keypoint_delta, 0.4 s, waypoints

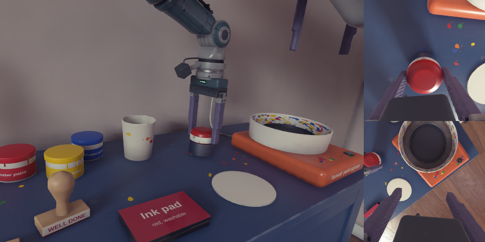R 265 -31 493, 0 100 0, 98 0 -19, 80. L 67 189 555, 1 100 0, 71 -1 -71, 61. Camera 1037, 2 28 96, 100 -8 0

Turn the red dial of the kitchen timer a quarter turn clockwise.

R500500499500501499500501499 L498506497470500484528500511
